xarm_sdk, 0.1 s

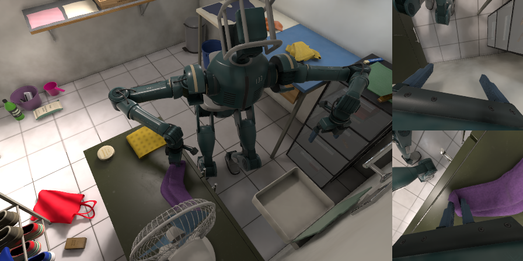R 303 -333 816, 2 3 -100, 96 -29 1, 17. L 359 312 919, 1 0 -100, 0 100 0, 110. Base. Camera 836 -346 1754, -59 11 -80, 19 98 -1
right.set_servo_cartesian([302.9, -333.0, 815.5, 179.2, -1.8, 73.2])
right.set_gripper_position(129)
left.set_servo_cartesian([358.6, 312.2, 918.5, -179.9, 0.3, -180.0])
left.set_gripper_position(850)
base.move(0.0, 0.0, 0.0)

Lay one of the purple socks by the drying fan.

right.set_servo_cartesian([301.1, -332.9, 813.1, 179.8, -2.0, 73.2])
right.set_gripper_position(71)
left.set_servo_cartesian([358.9, 311.9, 918.9, -179.9, 0.3, -180.0])
base.move(-0.2, -0.1, 0.0)
